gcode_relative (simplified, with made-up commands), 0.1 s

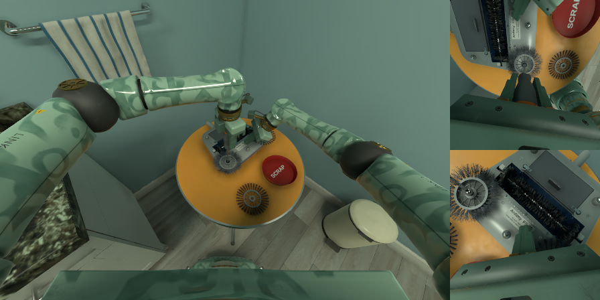R 611 -102 811, 4 52 -85, 99 13 12, 0. L 505 -15 931, 1 -2 -100, -87 -49 1, 32. Base. Head 0 52. Camera 151 0 1335, 62 0 -79, 0 -100 0

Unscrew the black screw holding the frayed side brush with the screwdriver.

T2 G91 G1 X0.5 Y0.6 Z0.0 A0.0 B-0.1 C11.0 S0.0
